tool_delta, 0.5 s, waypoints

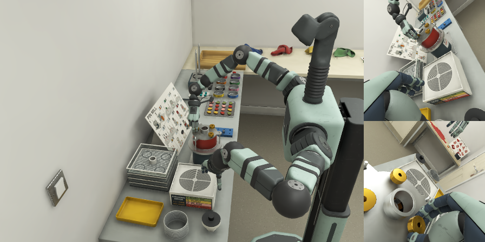R 25 907 1301, 0 100 0, -19 0 -98, 19, tips 13 21 104, 20 54 105, 6 51 105, -8 36 46. L 78 824 849, 0 100 0, 31 0 -95, 81, tips 13 11 103, 18 -89 104, 3 -90 105, -11 -90 102. Base. Camera 1118, -3 55 84, 100 5 0

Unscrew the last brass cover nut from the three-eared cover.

R500500501500500500503t500498500i500501500m500501500r500500500 L500500500t500499500i500500500m500500500r500500500 B500501500
